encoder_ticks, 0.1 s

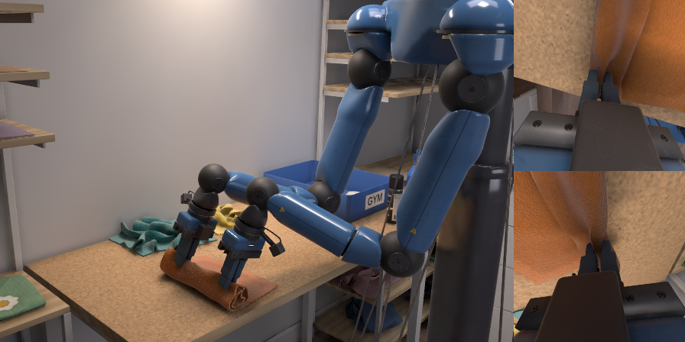R joints -9 14 99 -5 -92 -111, 584 -156 55, 36 -4 -93, 82 49 29, 9. L joints -33 10 104 -10 -95 -30, 497 -12 56, 35 -3 -94, -82 -49 -29, 9. Torso joints 617. Base. Camera 702 1081 615, -23 -94 -26, -97 24 1
1945,2205,3170,1989,1000,780,9,1672,2160,3233,1940,963,1706,9,617,0,0,2048

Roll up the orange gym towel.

1974,2136,3237,2038,1081,773,5,1611,2124,3252,1843,1010,1741,5,617,0,0,2048
